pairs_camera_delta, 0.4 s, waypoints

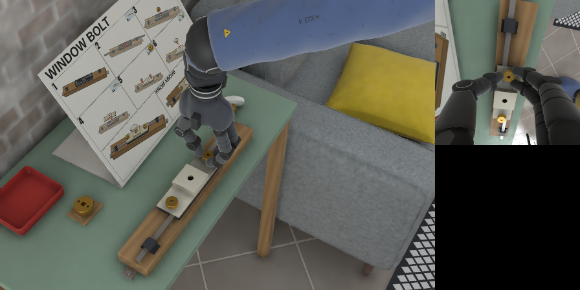R -22 15 1182, -1 64 77, 89 35 -28, 14, tips 0 -19 176, 15 18 177, -15 17 177. Base. Camera 992, 0 -64 -77

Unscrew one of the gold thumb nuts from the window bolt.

position x=+0 y=+3 z=-1 rotation rx=+0.2 ry=-33.3 rz=-40.1 grip=-14 thumb thumb_x=+0 thumb_y=+13 thumb_z=-5 index index_x=+0 index_y=-7 index_z=-3 middle middle_x=+0 middle_y=-7 middle_z=-3 | base forward=+0 left=+1 turn_left=+0.0
